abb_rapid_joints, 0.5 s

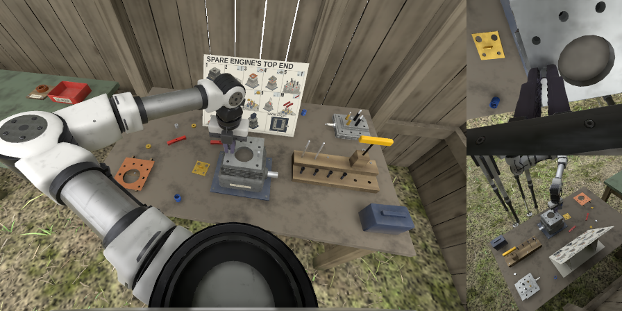R joints -62 99 95 121 85 81 131, 652 12 167, -1 0 -100, -17 -99 0, 9. Torso joints 663. Base. Head 0 54. Camera 243 0 694, 59 0 -81, 0 -100 0
MoveAbsJ [-61.9,98.9,95.5,121.5,84.9,81.0,130.8], vmax, fine, tool0;
g_MoveTo 8.5;
Set_torso [662.6];
Set_base [0.0,0.0,0.0];
Set_head [0.0,54.1];

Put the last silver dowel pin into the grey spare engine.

MoveAbsJ [-62.0,98.8,95.6,121.6,85.1,80.8,130.7], vmax, fine, tool0;
g_MoveTo 20.5;
Set_base [-0.1,0.3,0.0];
